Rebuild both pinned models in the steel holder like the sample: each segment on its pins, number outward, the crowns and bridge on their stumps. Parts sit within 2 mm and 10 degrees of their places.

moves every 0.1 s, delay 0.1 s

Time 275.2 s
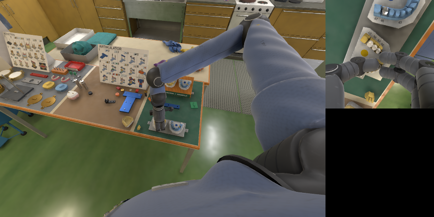C552 R493680358500600500518500402000t500487659i515508660m485510660e587555390 E480552

hold
hold
hold
Rm500499500
Rt500499500i500501500m500501500
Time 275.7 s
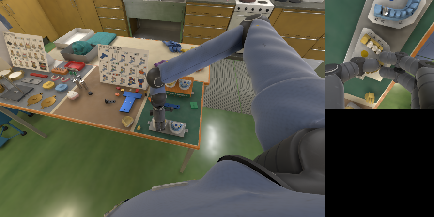C552 R493680358500600500518500402000t500487659i515508660m485510660e587555390 E480552

Rt500498500i500502500m500502500
Rt500496500i500504500m500504500
Rt500495500i500508500m500506500
Rm500505500
hold
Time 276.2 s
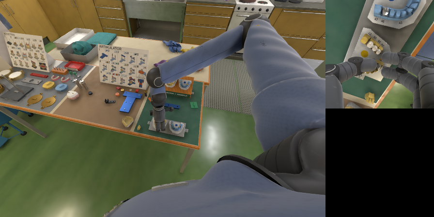C552 R493680358500600500518500402011t500482659i515515660m485515660e587555390 E480552

hold
hold
R499498499
R499493499
R499486499500501500500t500497500i500503500m500503500
R496484499500507500500i500504500m500504500
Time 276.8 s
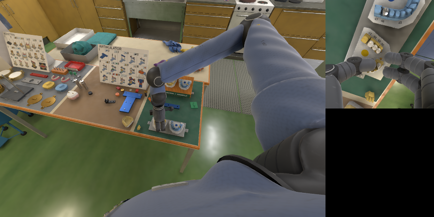C552 R493677358500600500517500401014t500481659i515517660m485517660e588554390 E480552

R492486499500514500500t500497500
R486488499500523499500e485485504
R482488499500532499500e477476506
R478489500500536499500e478483505
R478492500500538500500e483497503
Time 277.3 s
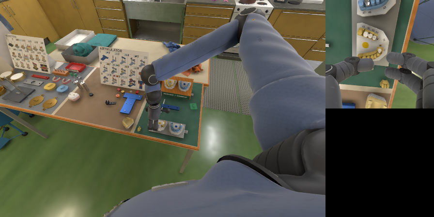C552 R485678359500600500470500405020t500478659i515521660m485521660e578552392 E480552

R478495500500539500500e485505503
R478497500500539500500e484506503
R478497501500539500500e482500504
R476497501500539500500e476486503
R477502500499539500500e474488503
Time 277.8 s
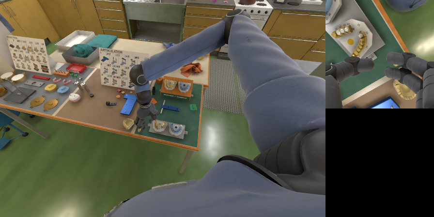C552 R473677359500600500413500450020t500478659i515521660m485521660e566551394 E480552

R476501503500539500500e482502501
R479506501500537500500e488517501
R481506503500534500500e488515501
R485509501500527500500e490515501
R488505501500519500500e494510500
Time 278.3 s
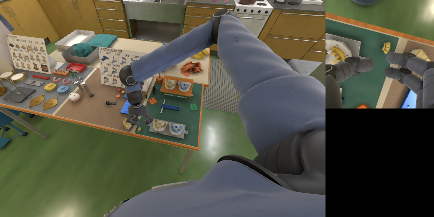C552 R463676362500600500401500514020t500478659i515521660m485521660e556551394 E480552

R494502499500509500500
R497500499
R500502498
hold
hold
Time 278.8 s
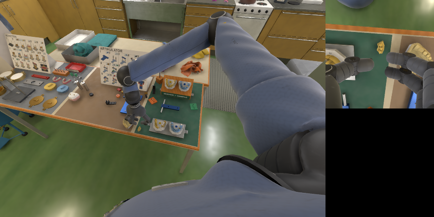C552 R461679362500600500402500522020t500478659i515521660m485521660e555554394 E480552

R498505495500501500500
R497512491
R496517490
R496518491
R498515494
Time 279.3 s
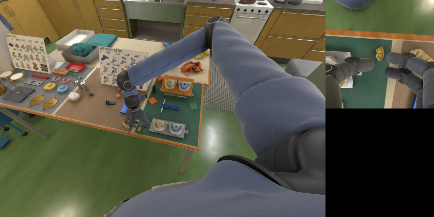C552 R460686358500600500403500522020t500478659i515521660m485521660e552560394 E480552

R500511497
R500506498
hold
hold
Rt500505500i500497500m500497500
Rt500506500i500495500m500495500
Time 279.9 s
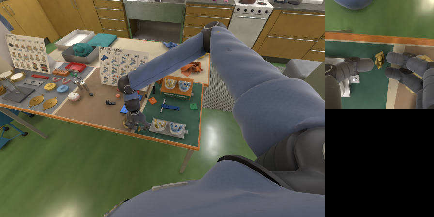C552 R460689358500600500403500522020t500478659i515521660m485520660e552563394 E480552

Rt500506500m500495500
Rt500504500i500495500m500495500
Rt500503500i500495500m500495500
Rt500503500i500495500m500495500
Rt500503500i500495500m500495500
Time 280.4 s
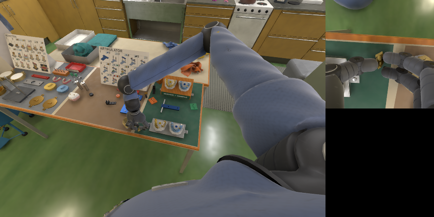C552 R460689358500600500403500522005t500486659i515513660m485513660e552563394 E480552

Rt500504500i500495500m500495500
Rt500500499i500500499m500499500
Rt500501498i500499499m500498498
Rt500503497i500498498m500497497
hold
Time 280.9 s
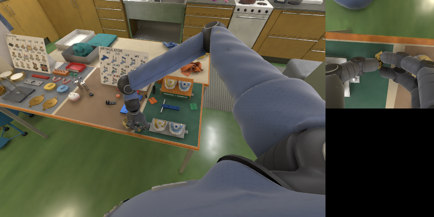C552 R460689358500600500403500522001t500487659i515510660m485510660e552563394 E480552

Rt500504498
R500498499
R501492498500498500500t500503498
R503484498500494500500m500498499e505487501
R508480498501486500500e509482501
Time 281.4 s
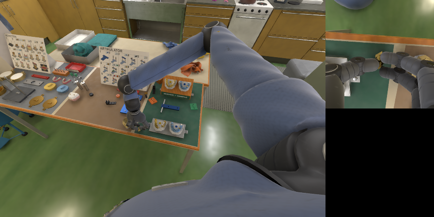C552 R460687358500600500402500520001t500487659i515510660m485510660e553560394 E480552

R514480498501476500500e515481501
R519480498500468500500
R523480497500462500500m500497498
R524480498500460500500t500504498
R524485497500460500500e523481498
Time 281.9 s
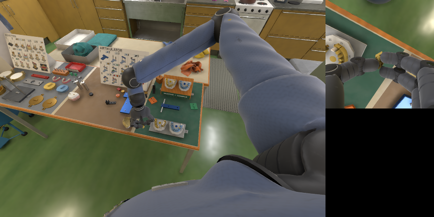C552 R470676357499600500406500465001t500487659i515510660m485510660e563549394 E480552

R524489498500459500500e523482497
R523493499501459500500e524487497
R524497499500459499500e525493496
R524496500500460499500e525493495
R523499499500460500500e526496495
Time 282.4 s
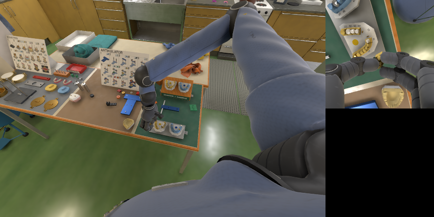C552 R484674357500600500457500410001t500487659i515510660m485510660e575544392 E480552

R522497501501460500500e525493495
R519498500501464500500e521494495
R516502498500470500500e519500495
R510504500500481500500
R505510500500490499500
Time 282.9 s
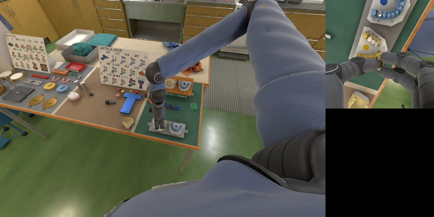C552 R494673358499600500521500402001t500487659i515510660m485510660e585540390 E480552

R502508499t500503498m500497499
Ri500499500
hold
hold
R499505499501499500500i500498499
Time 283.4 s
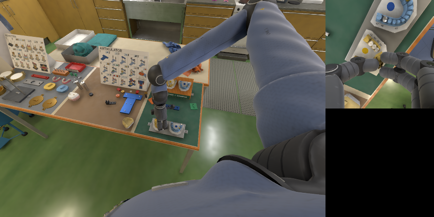C552 R495676358500600500526500403001t500487659i515510660m485510661e585541390 E480552

R499511499501498500500
R499512498
R500510499
R500507500501500500500
R499503500
